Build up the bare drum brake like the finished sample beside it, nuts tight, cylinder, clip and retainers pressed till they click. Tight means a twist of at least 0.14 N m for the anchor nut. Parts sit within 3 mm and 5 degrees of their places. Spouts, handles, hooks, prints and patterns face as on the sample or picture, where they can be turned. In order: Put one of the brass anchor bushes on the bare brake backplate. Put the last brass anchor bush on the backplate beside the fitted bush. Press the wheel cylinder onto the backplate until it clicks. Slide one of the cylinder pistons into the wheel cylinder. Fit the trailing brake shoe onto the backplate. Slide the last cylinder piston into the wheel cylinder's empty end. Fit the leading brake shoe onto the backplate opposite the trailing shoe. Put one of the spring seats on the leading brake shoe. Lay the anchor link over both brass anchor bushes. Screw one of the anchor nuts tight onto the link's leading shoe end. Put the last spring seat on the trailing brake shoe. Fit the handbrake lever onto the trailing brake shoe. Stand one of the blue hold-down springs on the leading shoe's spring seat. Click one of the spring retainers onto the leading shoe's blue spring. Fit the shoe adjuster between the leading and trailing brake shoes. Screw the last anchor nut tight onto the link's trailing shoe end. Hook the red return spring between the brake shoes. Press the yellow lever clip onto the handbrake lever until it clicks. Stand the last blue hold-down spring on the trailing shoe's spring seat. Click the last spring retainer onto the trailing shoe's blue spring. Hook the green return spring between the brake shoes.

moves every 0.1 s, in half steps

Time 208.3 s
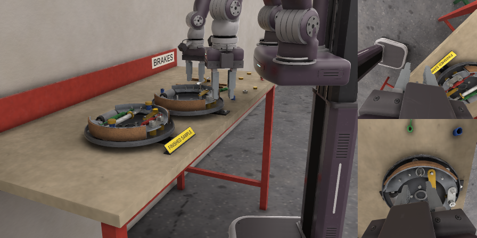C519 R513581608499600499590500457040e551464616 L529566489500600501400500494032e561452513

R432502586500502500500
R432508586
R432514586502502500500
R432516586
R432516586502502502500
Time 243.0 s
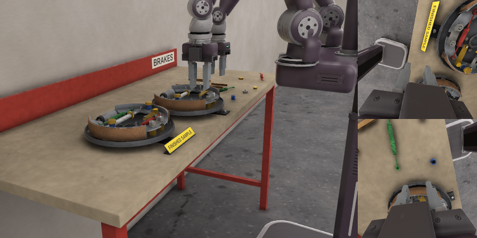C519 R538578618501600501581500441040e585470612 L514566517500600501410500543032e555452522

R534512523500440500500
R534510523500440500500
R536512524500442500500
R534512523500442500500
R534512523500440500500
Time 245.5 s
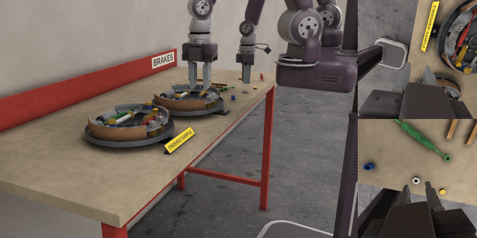C519 R572592642500600500505500600037e596470629 L514566517500600501410500543032e555452522

R500540496
R502546496500500498500
R500542498
R502532498
R504522498
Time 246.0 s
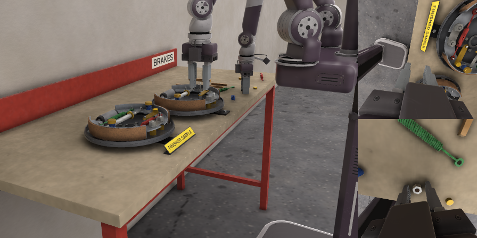C519 R572604641501600500504500600037e589478632 L514566517500600501410500543032e555452522

hold
R502502500
hold
hold
R502502500500500500463
hold
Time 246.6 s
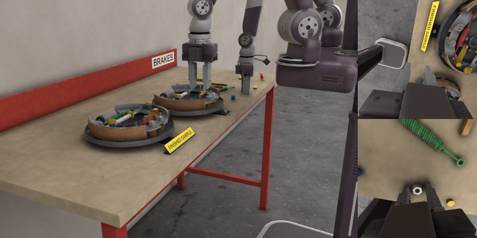C519 R572604641501600500504500600037e589479632 L514566517500600501410500543032e555452522

hold
hold
hold
hold
R500480498
R499458494500496500500
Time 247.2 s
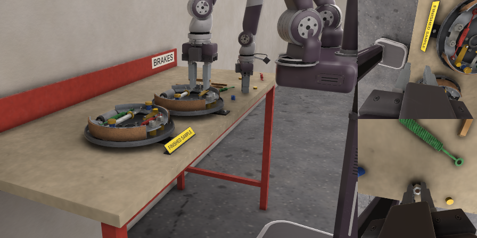C519 R571601641500600500504500600018e590478631 L514566517500600501410500543032e555452522

R488452479500478500500
R476458462500460500500
R469470451498446500500
R463480444498440500500
R461484442498438500500
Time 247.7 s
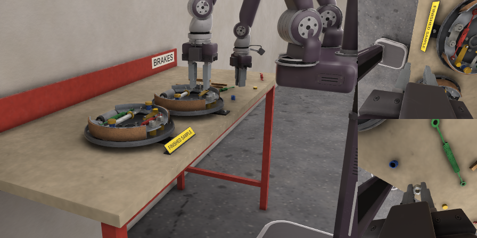C519 R563592629501600500460500592018e591471622 L514566517500600501410500543032e555452522

R462486440498438500500
R462484440498438502500
R464482440498438502500
R461480442498438502500
R461478442500438502500
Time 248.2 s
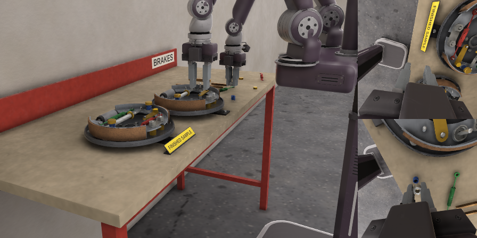C519 R553588615501600500419501558018e588470611 L514566517500600501410500543032e555452522

R462480440500438500500
R461480442498438500500
R463484442498438502500
R463490442498438502500
R463494442498438502500
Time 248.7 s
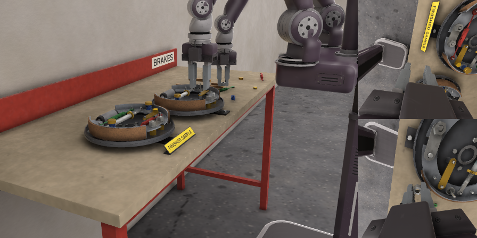C519 R540584597501600500400501496018e585472602 L514566517500600501410500543032e555452522

R461496442498438502500
R463500444500440502500
R467502449500442502500
R476506462498458502500
R486510477498476502500
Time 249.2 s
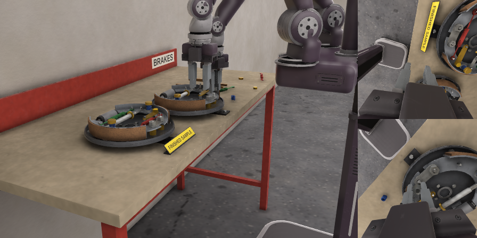C519 R531585584501600500414501449018e580478594 L514566517500600501410500543032e555451522

R493508489500488502500
hold
hold
hold
R504498500
R506500501
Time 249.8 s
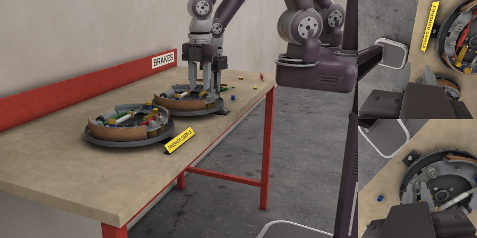C519 R530586583500600500416500446018e579479593 L514566517500600501410500543032e555451522

R506500501
hold
R504500500
R504506500
R504510500
R502508500
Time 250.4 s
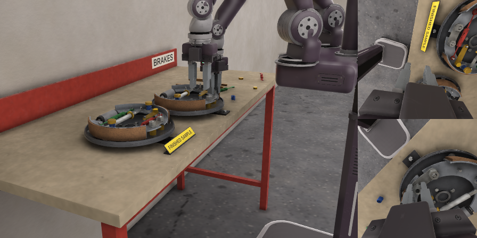C519 R531588583500600500416500446018e578480593 L514566517500600501410500543032e555451522

R502508500
R502510502
R502510502
R504514500
R502498500
